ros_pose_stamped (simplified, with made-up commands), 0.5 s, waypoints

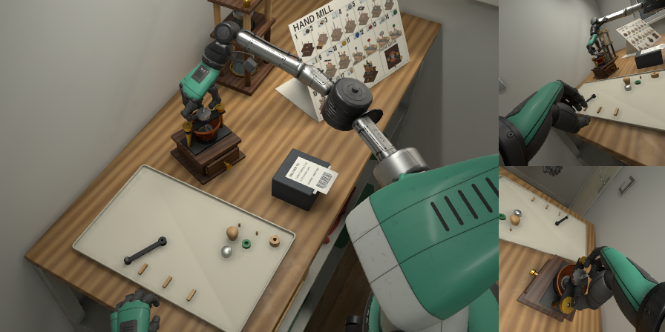R 621 -429 1018, 1 0 -100, 55 84 0, 27, tips 16 18 107, 16 75 108, 6 44 74, -10 41 65, -21 39 59. L 564 85 968, 1 -55 -83, -41 76 -51, 16, tips 15 -32 124, 21 -62 125, 4 -62 125, -13 -63 122, -28 -65 109. Base. Camera 256 473 2004, 16 -61 -78, -97 -25 -1
right_pose: {position: {x: 0.6207, y: -0.4290, z: 1.0179}, orientation: {x: 0.286, y: 0.958, z: 0.001, w: 0.005}}
right_gripper: {position: 0.0266}
right_thumb: {thumb_x: 0.0161, thumb_y: 0.0180, thumb_z: 0.1070}
right_index: {index_x: 0.0163, index_y: 0.0755, index_z: 0.1079}
right_middle: {middle_x: 0.0061, middle_y: 0.0438, middle_z: 0.0742}
right_ring: {ring_x: -0.0097, ring_y: 0.0407, ring_z: 0.0654}
right_little: {little_x: -0.0214, little_y: 0.0395, little_z: 0.0592}
left_pose: {position: {x: 0.5641, y: 0.0849, z: 0.9678}, orientation: {x: 0.200, y: -0.936, z: 0.283, w: 0.056}}
left_gripper: {position: 0.0156}
left_thumb: {thumb_x: 0.0153, thumb_y: -0.0316, thumb_z: 0.1243}
left_index: {index_x: 0.0210, index_y: -0.0623, index_z: 0.1250}
left_middle: {middle_x: 0.0038, middle_y: -0.0621, middle_z: 0.1253}
left_ring: {ring_x: -0.0126, ring_y: -0.0626, ring_z: 0.1216}
left_little: {little_x: -0.0278, little_y: -0.0650, little_z: 0.1092}
base: {forward: 0.0000, left: 0.0000, turn_left: 0.000}

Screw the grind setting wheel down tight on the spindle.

right_pose: {position: {x: 0.6210, y: -0.4312, z: 1.0155}, orientation: {x: 0.458, y: 0.889, z: -0.005, w: 0.006}}
right_gripper: {position: 0.0195}
right_thumb: {thumb_x: 0.0159, thumb_y: 0.0189, thumb_z: 0.1061}
right_index: {index_x: 0.0172, index_y: 0.0656, index_z: 0.1078}
right_middle: {middle_x: 0.0061, middle_y: 0.0438, middle_z: 0.0743}
right_ring: {ring_x: -0.0097, ring_y: 0.0407, ring_z: 0.0656}
right_little: {little_x: -0.0212, little_y: 0.0395, little_z: 0.0592}
left_pose: {position: {x: 0.5643, y: 0.0851, z: 0.9676}, orientation: {x: 0.200, y: -0.936, z: 0.283, w: 0.057}}
left_gripper: {position: 0.0157}
left_thumb: {thumb_x: 0.0154, thumb_y: -0.0314, thumb_z: 0.1243}
left_index: {index_x: 0.0210, index_y: -0.0624, index_z: 0.1248}
left_middle: {middle_x: 0.0039, middle_y: -0.0626, middle_z: 0.1250}
left_ring: {ring_x: -0.0126, ring_y: -0.0631, ring_z: 0.1217}
left_little: {little_x: -0.0278, little_y: -0.0642, little_z: 0.1092}
base: {forward: 0.0001, left: 0.0000, turn_left: 0.000}
